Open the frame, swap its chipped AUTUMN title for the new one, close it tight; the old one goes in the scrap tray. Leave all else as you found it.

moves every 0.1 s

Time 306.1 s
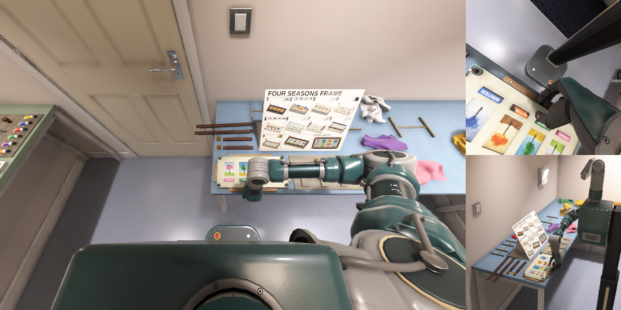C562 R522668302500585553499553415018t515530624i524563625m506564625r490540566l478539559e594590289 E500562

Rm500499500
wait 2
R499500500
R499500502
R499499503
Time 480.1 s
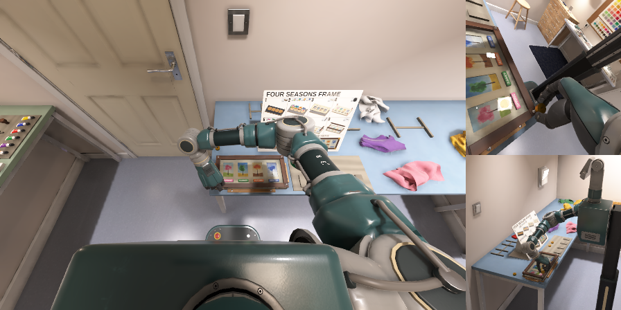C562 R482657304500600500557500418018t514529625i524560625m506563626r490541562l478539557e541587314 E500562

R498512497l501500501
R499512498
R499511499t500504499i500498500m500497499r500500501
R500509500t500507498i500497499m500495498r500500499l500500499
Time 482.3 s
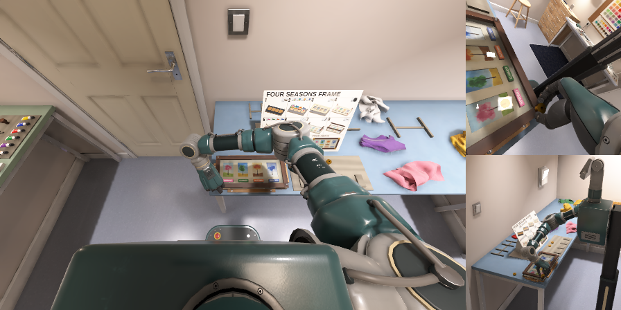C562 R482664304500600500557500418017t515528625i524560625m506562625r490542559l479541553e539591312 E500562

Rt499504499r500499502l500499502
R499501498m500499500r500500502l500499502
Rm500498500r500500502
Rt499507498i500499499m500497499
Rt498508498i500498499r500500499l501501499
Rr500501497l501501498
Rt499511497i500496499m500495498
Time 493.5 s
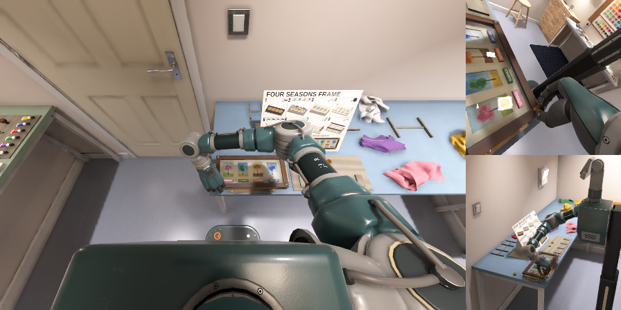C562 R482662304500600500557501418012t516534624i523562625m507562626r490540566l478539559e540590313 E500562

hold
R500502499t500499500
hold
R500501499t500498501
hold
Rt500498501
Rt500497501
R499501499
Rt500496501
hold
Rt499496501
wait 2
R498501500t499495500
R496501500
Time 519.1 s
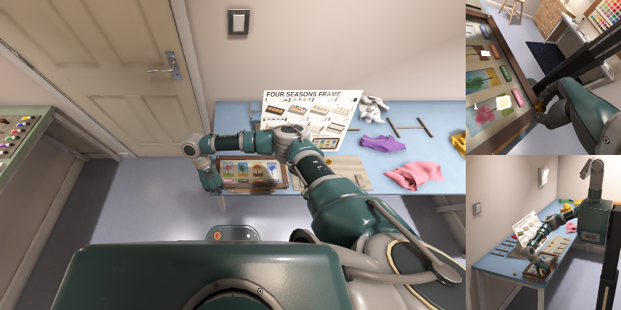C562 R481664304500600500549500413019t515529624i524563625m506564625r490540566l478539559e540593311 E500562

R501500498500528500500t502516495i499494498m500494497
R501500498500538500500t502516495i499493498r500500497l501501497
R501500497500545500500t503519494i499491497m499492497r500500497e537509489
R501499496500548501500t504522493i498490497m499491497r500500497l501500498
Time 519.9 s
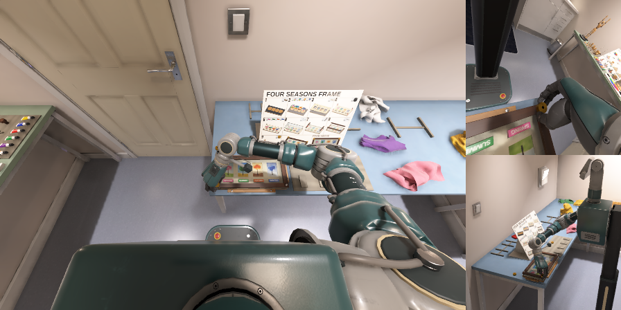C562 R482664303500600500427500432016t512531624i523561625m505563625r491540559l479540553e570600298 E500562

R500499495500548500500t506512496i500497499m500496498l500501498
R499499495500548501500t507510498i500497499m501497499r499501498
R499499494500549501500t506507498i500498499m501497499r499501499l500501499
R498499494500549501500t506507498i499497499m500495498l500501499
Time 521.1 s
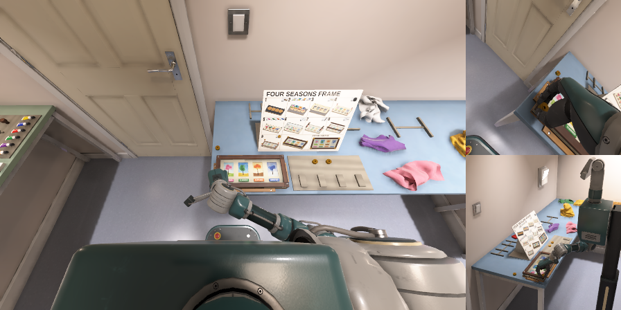C562 R480665303499600499483501598011t517536623i523558624m506566625r490543556l478542551e562631246 E500562

R500499499501526499500t498506499i500499500m500491497e470507485
R500499499501514499500t497503499i500501500m500492497
Rt497502499
R501499498t497500500i500503501m500493498
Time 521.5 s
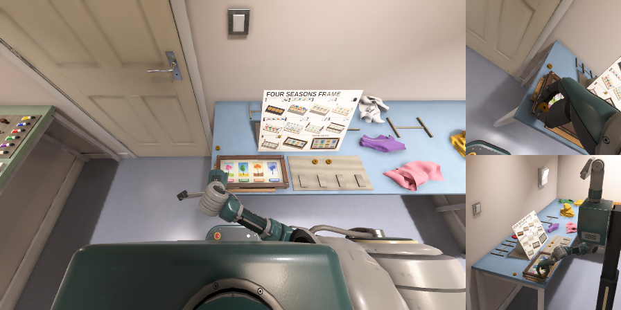C562 R480665303499600500500500600014t516534623i524559624m506567626r490543556l478542551e554633242 E500562

Rt497499500i500503501m500494498r500500501l500500501
Rt498500500i500502501m500495498
R500499498500498499500t501501499i500499499m500498499r500500501
R499499499500495499500t502501500m500500499r500500499l500500499
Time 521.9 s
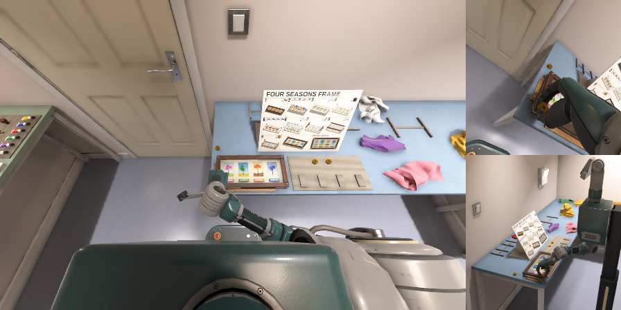C562 R480665303500600500498500600016t516533623i524561625m506568626r490543557l478542552e554633242 E500562

R499500499500486499500t501499500i500499499m500501500
R499499498500475500500t501498500i500501500m500502500
R500499498500462500500t500497500i500502500m500502500
R500500498500451500500t500497500i500503500m500503500e550476541
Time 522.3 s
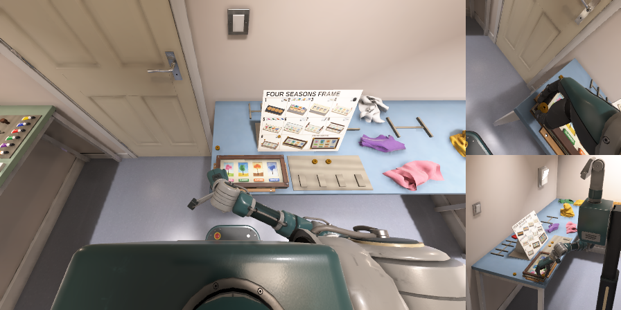C562 R480665303500600500463500593019t517531623i524562624m506570626r490542556l478542551e565630249 E500562

R500500499500447500500t500496500i500504500m500501499r500499502l501499502
R501500499500447500500t499496501i500505501m500499500r500497503
R500500499500446500500t499496501i500504501r500499506l501498506
R501500499499446500500i500503501m500498500r500499504l500499503
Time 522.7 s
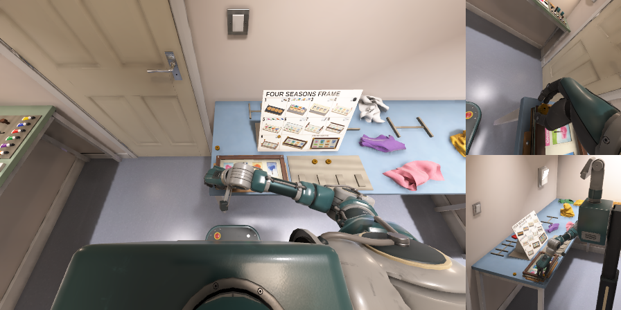C562 R480665302501600501404501529027t516526624i524567625m506570626r490540561l479540555e581615272 E500562

R501499500499448500500r500500503
R501500501499449500500r500500502l500500502
R500500501499448500500r500500502e480477541
R499500501499447500500r500500502
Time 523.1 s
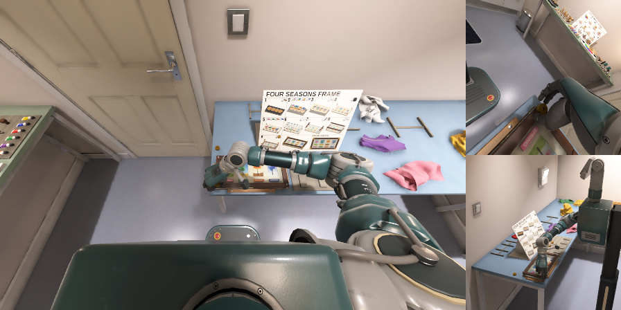C562 R481665303501600500411501454028t516526624i524568626m506569625r490540563l478540557e579601292 E500562

R499500501499446500500t499499500r500500502l500500502
R499500501500446500500r500500502
R498500501500446500500
R498500500499445499500
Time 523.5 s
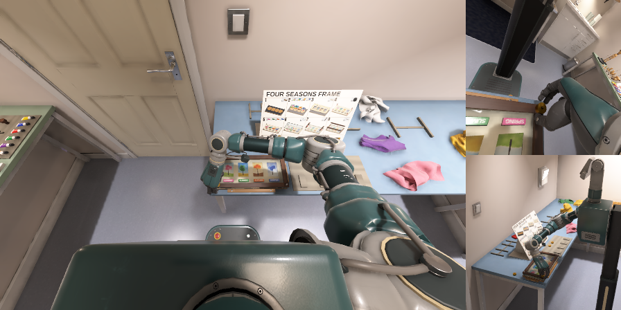C562 R481665303499600501461500408028t515525624i524568626m506569625r490540565l478540559e562597304 E500562

R498499500500445499500l501499501
R498500501500446499500
R498500501500446498500e454486513
R497500500501447498500
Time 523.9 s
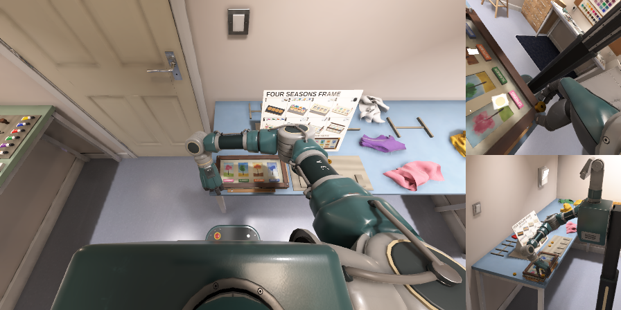C562 R481664304499600500549500413028t515525624i524568626m506569625r490540566l479539560e543593311 E500562

R497500499500458499500
R498500499500472499500
R500500500501485499500
hold
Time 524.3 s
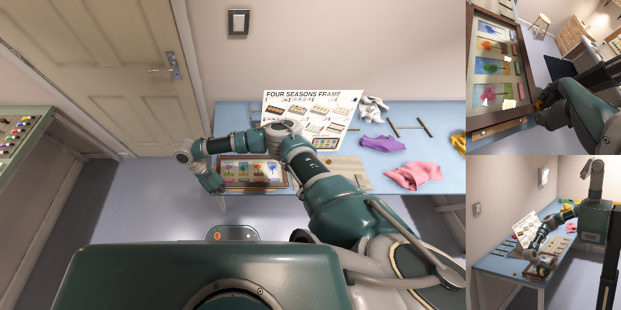C562 R481665304500600500576500435029t515525624i523570626m506569625r490540566l479539560e534590313 E500562

hold
Rt500502500m500497500
R500499500500502500500t500505500m500495500
R500499500500504500500t500505500m500495500
R500500500500508500500t500503499i500497499m500499499
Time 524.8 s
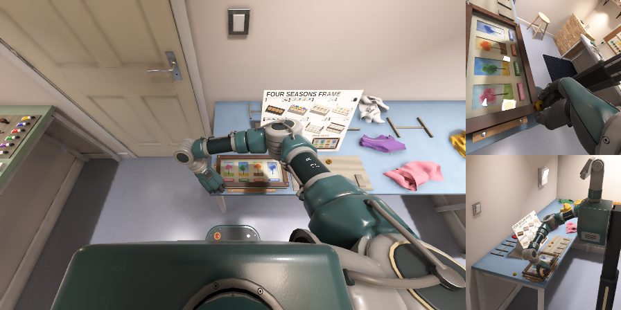C562 R481664304500600499575500433023t515529624i523570626m506565625r490540566l479539560e534590313 E500562

R500500500500517500500t501509497i500493498m500497498r500500498l500501498
R500500499500528500500t502517494i499489497m500494496r500500497l500500497e517504498
R502500498500540500500t503521492i499488497m500491496l501500497
R502500498500548500500r500500497l501500497
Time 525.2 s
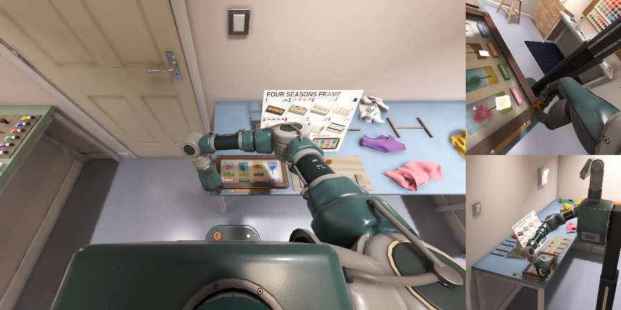C562 R481665304500600500543500410014t513533623i524566625m506559622r490540563l479539557e542592311 E500562

R503499497500552500500t505520493i498488497m500495499r500500497
R503499496500553500500t506520493i498488497l500500498e547510486
R502499496500553500500t507521493i498487497m500494499r500500497l500500498e548508483
R502499495500553501500t509522492i498489497l500500498e548508478
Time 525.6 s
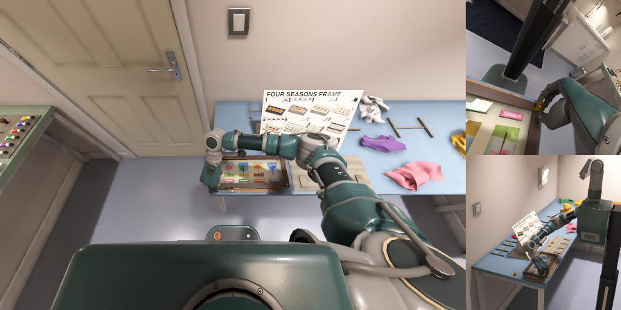C562 R481664304501600500466501406013t510533623i524564625m506558623r491540560l479539554e560597305 E500562

R502499494500553501500t509519493i498491497m500496498r500501497l500501498
R501500493499552501500t510515496i499494498m500499499l500501498
R500499492499551501500t510510498i500496499m500501500
R499499491499551501500t510507499i500498500m500503501r499501499l500501499e530516464
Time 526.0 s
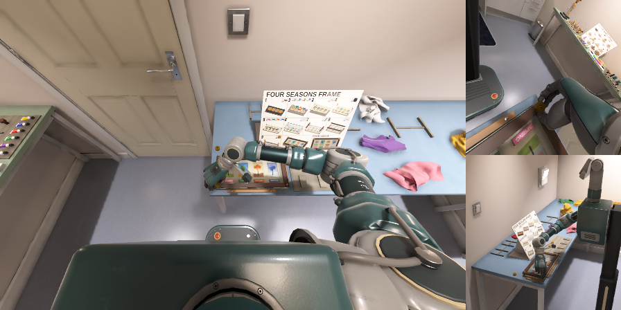C562 R481665304501600500410501457015t510531623i524564625m506559623r491541557l479540552e578600293 E500562

R498499491499550501500t509507499l500501499e521527455
R497499491500550501500t508506499i499499500r499502499e511532450
R495499494500551501500t505509498m500498500e499535447
R494499495500552501500t505511497i500498499m500495498
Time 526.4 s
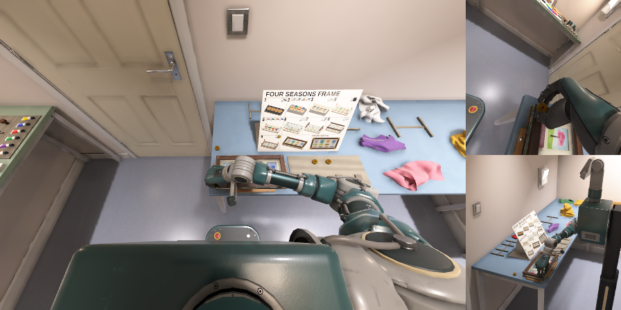C562 R481665302500600499405501530017t517531624i523563625m506564625r490542556l478541551e582613274 E500562

R496499498500553501500t501512496i500495498m500493497
R496499499501553500500t500513496m500492497
R497500500501554500500t499513496i499495499m499490496e454531450
R498499501501553500500t499514495i499495499m499487494
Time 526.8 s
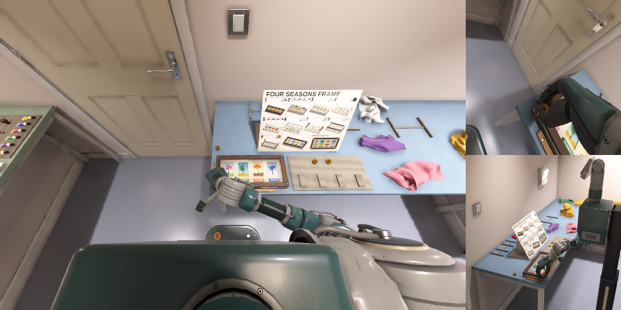C562 R480665303500600499445501584010t519536623i523559623m506564625r490543556l478541551e568628251 E500562

R499499500500543499500t499512496
R500500499500530499500t498511496m500488495e468509485
R500500498501516499500t497506498i500499500m500489496
Rt496502499i501502500m500491497
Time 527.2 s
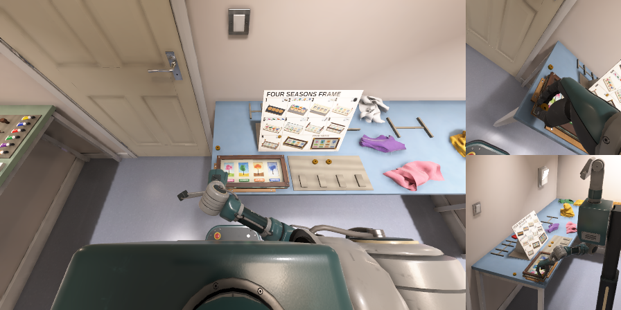C562 R480665303500600500499500600008t519537623i522556623m506565625r490543556l478541551e555633243 E500562

Rt495500500i501504501m500492497
Rt495499501i501505502m500493498
Rt497499500i500502501m500494498
R500500498499499500500t499500500i500499500m500498500
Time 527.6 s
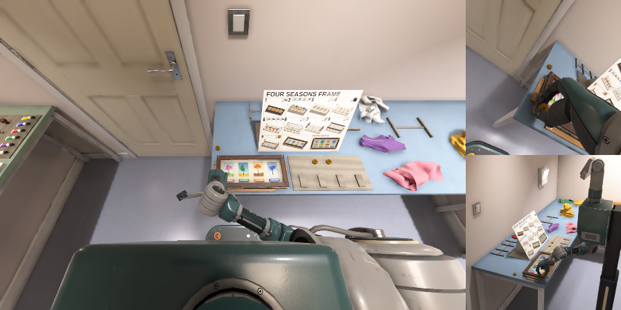C562 R480665303500600500500500600013t517535624i523561625m507565626r490543556l478541551e554633243 E500562

R500500498499496500500t501501499i500497498m499500500
R500500498500487500500t501500500i500499499m500501500e516496510
R500500498500477499500t500499499i500501499m500502499
R500500498500465499500t499497500i500503500m500502499
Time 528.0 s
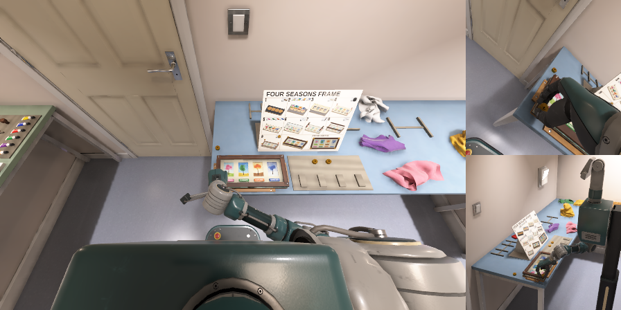C562 R480665303500600500481500598014t519535623i523559624m506567626r490543556l478541551e560631247 E500562

R499500498500453500500t499496500i500504500m500504500e548477537
R500500499500447500500t499496500m500503500
R501499499500446500500m500501500
R500499498500446500500t500499500m500499500
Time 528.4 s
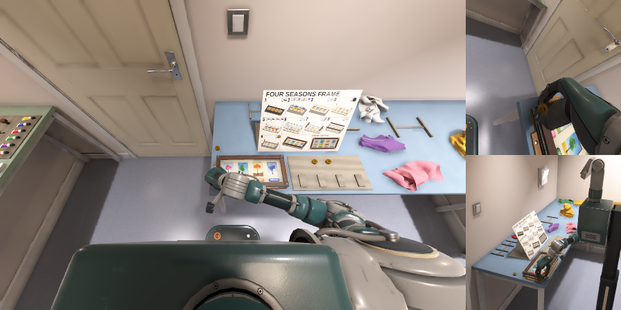C562 R480665303501600500420501560022t519530623i523563624m506571625r490543556l478541551e578620265 E500562

R501500499499446501500
R501500500499447501500t499501500
R501499501499449500500
R500499501499448500500e482475542
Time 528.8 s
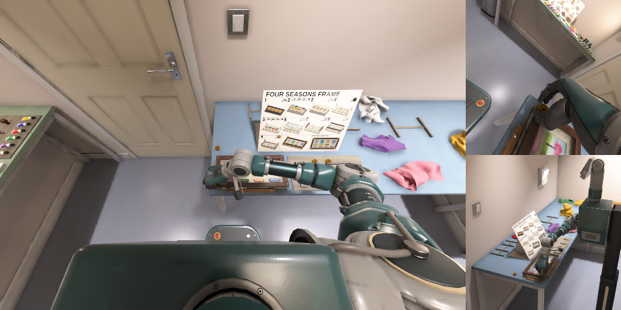C562 R481665302501600500401501486022t520530623i523563624m506569626r490543556l478541551e581603288 E500562

R499499502500447500500
R498499501500446500500t497501500
R498499501499445500500t497502500
R497499500499445500500
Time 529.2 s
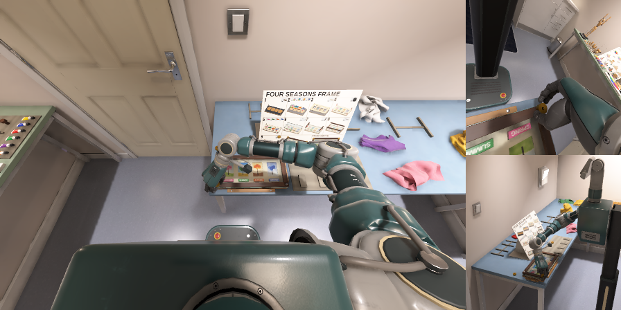C562 R481665303501600501441501419022t520529623i523563624m506569626r490543556l478541551e567598302 E500562

R496500501499446500500t496502499
R496500500500446499500t496503499
R496500499500446499500
R496500499500445499500t496502499e453486513
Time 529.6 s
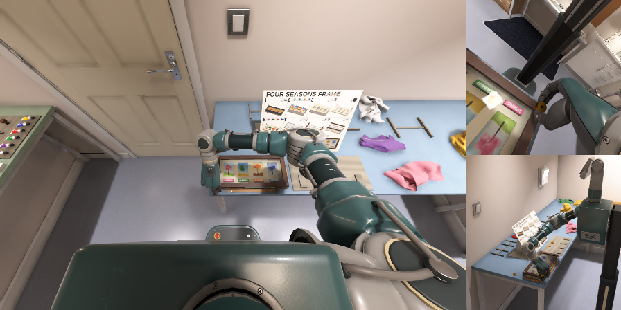C562 R481665304500600500516500401021t519530623i523564624m506569626r490543556l478541551e548594309 E500562

R496500499500446500500t496502499e457485511
R496499499499455499500t496502499i500498500
R498500500500468499500t498502500i499496500
R499500500500482500500t500501500
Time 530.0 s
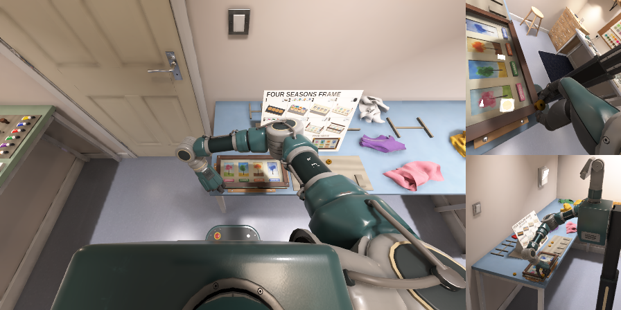C562 R481665304500600499573500431021t515531622i524567625m506569626r490543556l478541551e535589313 E500562

Rt501500501i499494499
Rt502500500i500494498
Rt502500500i500493498
Rt502500500i500493498
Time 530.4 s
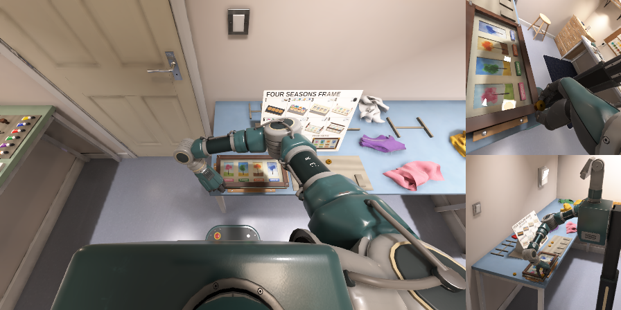C562 R481665304500600499576500435022t516530623i523565624m506569626r490543556l478541551e533589313 E500562

Rt502501500
Rt498496501i500502501m500495500r500498510l501498509
R499500500501500500500i500503501
R499500500501502500500i500503501m500494500
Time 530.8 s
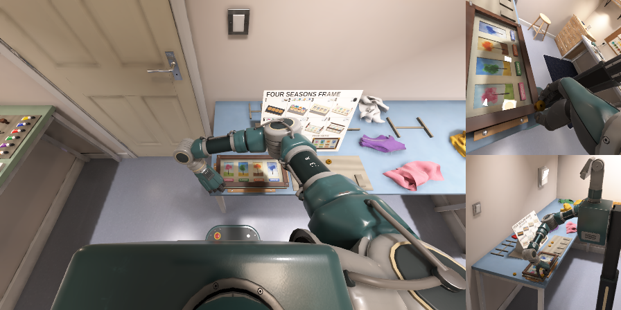C562 R481665304500600500576500435024t515527624i524567625m506565626r490540565l479539559e534589313 E500562

R499500499500504500500t500506499i500498500m500498499r500500502l500500501
R500501498500510500500t501517496i499492498m500495497r500500497l500500497
R500501498500520500500t502525491i498488496m499492495
R500500499500532500500t502520492r500500497
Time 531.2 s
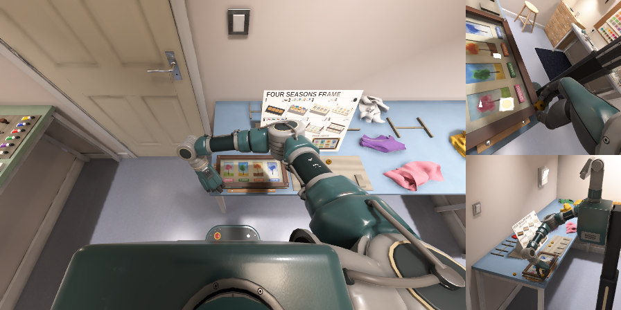C562 R481665304500600500559500419015t514533623i523565625m506561623r490540563l479539557e536590312 E500562

R501500498500543500500t504521493i498488497m499492498r500500497l501501498e530509495
R502500497500550501500m500493498l501501498
R502500496500552501500t505521493r500500497l501501498
R501500496500552501500r500501497l500500498e546511484
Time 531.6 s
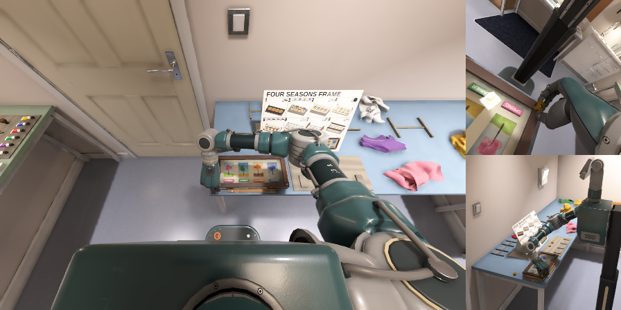C562 R481665304500600500490500401014t513532623i523564625m506560624r490541560l479540555e552595308 E500562

R501500496500553501500t505520493i499490497m500495498l500500498e547508482
R500500496499553501500t505518494i499491497m500496498r500501497l500500498
R500500495499552501500t505517494i499493497l500501498
R499500494500552501500t506516495i499494498m500497499r500501498
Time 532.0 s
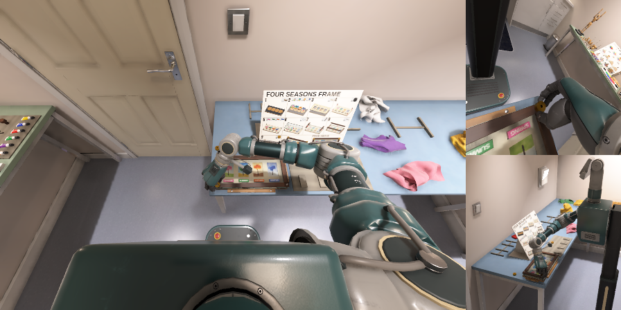C562 R481665304501600500428500430015t512532623i523563625m506560624r490541557l478541552e571598299 E500562

R498499493500551501500l500501499
R497499492499550501500t507521493i499492498m500495498r500501499e527519462
R496499492499550501500t508521492e518529453
R495499492500550501500t509520493e508534449
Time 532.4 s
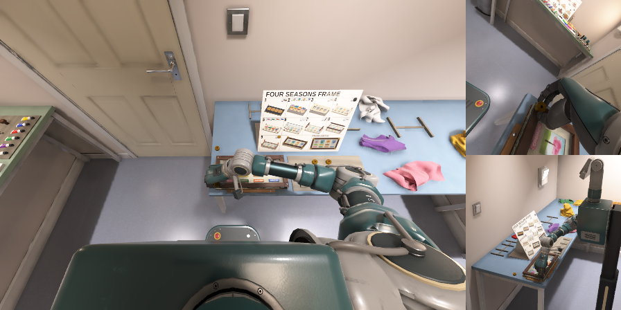C562 R481665303501600500400501508015t511532623i523563625m506561624r490542556l478542551e582606283 E500562

R494499493500551501500t510519494i499493498
R493498493500552501500t510518494i499494498m500495498
R493498494500553501500t505516495
R493498495501553501500t505515495m500496498
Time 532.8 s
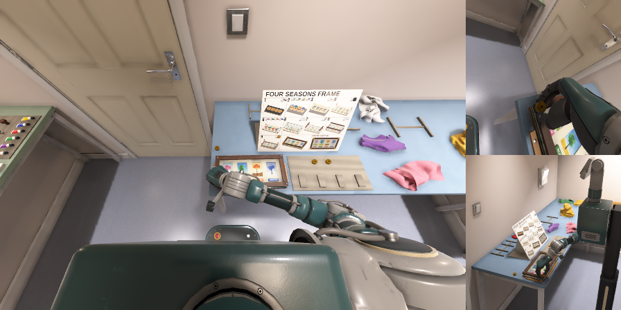C562 R481665303501600499435501576015t511532623i523563625m506561624r490542556l478542551e576622261 E500562

R493498496501553501500t505514496i499494498
R493498497501550501500e447523460
R493498498500538501500t508515495i499494498m500493497e457514475
R493498498500525500500t509517495i499493498m500492497e472507491
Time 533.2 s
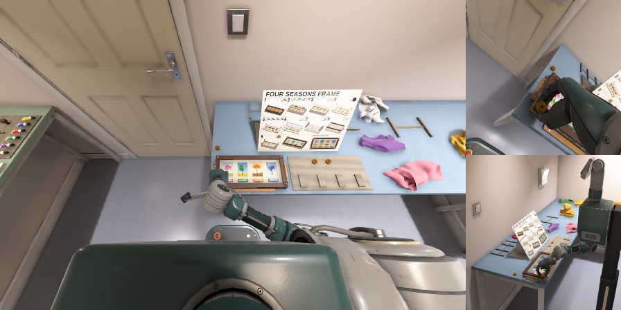C562 R480665303500600499494501600015t509533623i523563625m506563624r490542556l478542551e557632244 E500562

R495498498500512500500t509517494i499491497m500491496e486503500
Rt509519493i499490497m500490496e495501501
R495498498501500500500t510519493
Rt509520493
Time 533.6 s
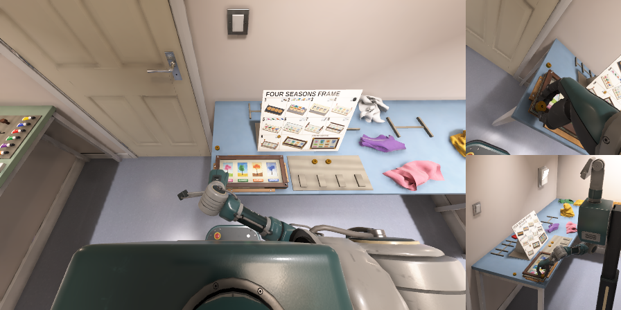C562 R480665303501600500501500600014t510533623i524563625m506563624r490542556l478542551e554633244 E500562

R494498498
Rt507514496i499493498m500493497
R495498498500498501500t502504499i500498499m500498499
R495498498500494501500t500499500i500501500m500501500
R496498498500484500500t500499500i500501500m500501500
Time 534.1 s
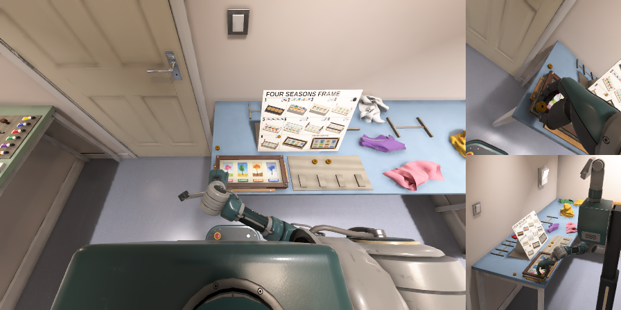C562 R480665303500600500494500600017t509532623i524564625m506565625r490542556l478542551e555632244 E500562

R497498498500473500500t501498500i500502500m500502500
R498499498500460500500t501498500i500503500m500501500e543483530
R499499497500451500500t501498500m500502500
R501500498500447500500t501498500i500501500m500501499
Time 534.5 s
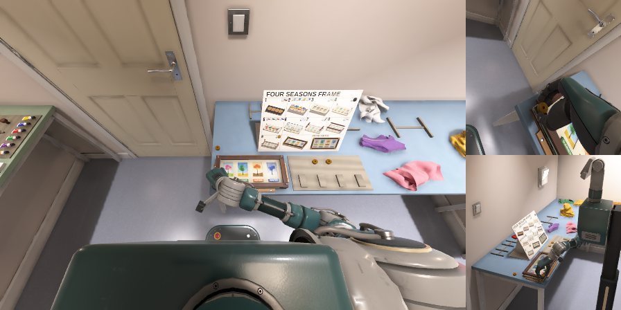C562 R480665303501600500437500578023t510529623i524567625m506567625r490542556l478542551e572626256 E500562

R501500498500446500500t500499500
R501500499500446500500
R501500500499447500500
R502500501499449500500t501498500r500499502l500499501
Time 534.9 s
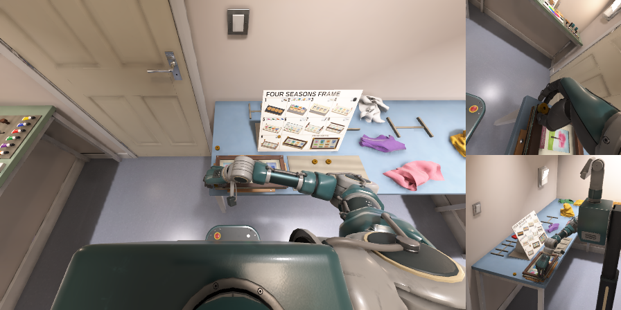C562 R481665303501600500400501509024t510528623i524567625m506568624r490542556l478542551e583609279 E500562

R501500501499451500500t502498501i500501501m500500501r500498503l500498504
R500500501500450500500t503497501i500501500r500497503
R500500501500449500500t503498501r500499503l501499503e472487532
R500500501499448499500t501498500
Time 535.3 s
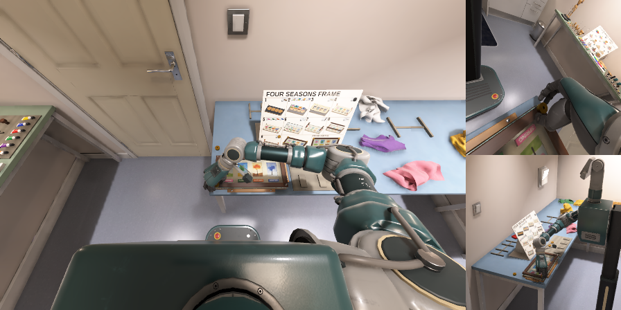C562 R481665303500600501421500439026t514527624i524568625m506568625r490540560l478540555e576598297 E500562

R499501501499446499500t500498500
R498501501500445500500r500500501l500500501
R498500500500446499500r500500503l500500502
R498499500500446499500m500501500
